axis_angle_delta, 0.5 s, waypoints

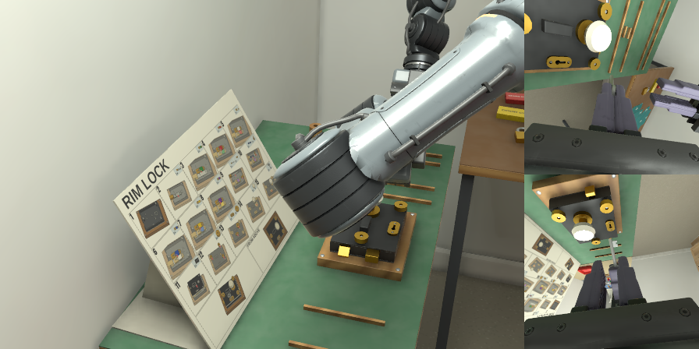R 237 -133 192, 0 71 -71, -100 0 0, 20. L 237 -34 168, 0 -69 -72, 7 -72 69, 4. Base. Camera 124 1078 826, 27 -81 -52, -95 -31 -2

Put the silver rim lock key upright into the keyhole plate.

right position: 0.0 -9.3 0.9; rotation: 0.66 0.27 0.70 0.1; gripper: 5.0
left position: 0.0 0.6 -0.9; rotation: 0.43 0.51 0.75 40.3; gripper: 0.0
base: 0.0 0.0 0.0
